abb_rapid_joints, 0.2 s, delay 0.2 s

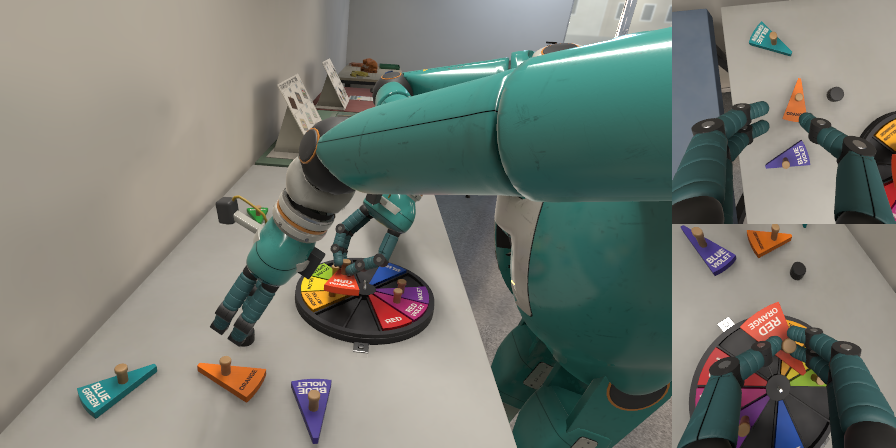R joints 81 31 -84 122 -144 78 -33, 395 62 103, 53 30 -79, 76 -59 28, 5, tips 0 -10 145, 12 11 146, -12 13 147. L joints 85 80 -87 114 -109 52 -38, 510 279 142, 45 -9 -89, -18 -98 1, 32, tips 0 25 146, 12 -24 147, -12 -24 147. Torso joints 487. Base. Camera 377 701 460, 6 -91 -41, -99 -9 5
T_ROB_R: MoveAbsJ [81.4,31.2,-83.6,121.7,-143.8,77.8,-33.0], vmax, fine, tool0;
T_ROB_R: g_MoveTo 5.1;
T_ROB_R: Set_thumb [0.0,-10.1,145.4];
T_ROB_R: Set_index [11.5,11.3,146.0];
T_ROB_R: Set_middle [-11.5,13.0,146.5];
T_ROB_L: MoveAbsJ [84.9,79.7,-87.4,113.6,-109.2,52.2,-38.3], vmax, fine, tool0;
T_ROB_L: g_MoveTo 31.8;
T_ROB_L: Set_thumb [0.0,25.0,145.5];
T_ROB_L: Set_index [11.5,-24.0,146.5];
T_ROB_L: Set_middle [-11.5,-23.8,146.6];
Set_torso [487.1];
Set_base [0.0,0.0,0.0];

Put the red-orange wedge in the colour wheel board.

T_ROB_R: MoveAbsJ [77.9,25.0,-87.7,122.0,-150.5,82.2,-27.3], vmax, fine, tool0;
T_ROB_R: g_MoveTo 0.0;
T_ROB_R: Set_thumb [0.0,-6.7,144.1];
T_ROB_R: Set_index [11.5,10.5,145.6];
T_ROB_R: Set_middle [-11.5,7.4,144.7];
T_ROB_L: g_MoveTo 32.0;
T_ROB_L: Set_thumb [0.0,25.7,145.5];
T_ROB_L: Set_index [11.5,-23.2,146.6];
T_ROB_L: Set_middle [-11.5,-24.1,147.1];
Set_base [-0.1,-0.1,0.0];
